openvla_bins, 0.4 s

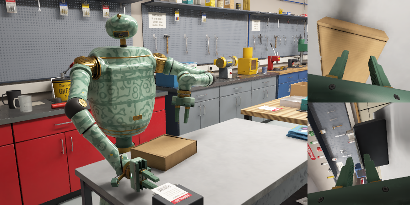R 5 277 938, 63 14 -76, 3 98 20, 22. L 141 91 1408, -10 100 3, 78 9 -62, 42. Base. Camera 525, -4 -98 -19

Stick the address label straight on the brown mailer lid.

129 129 127 127 128 128 51 128 128 128 128 128 128 98 128 128 128
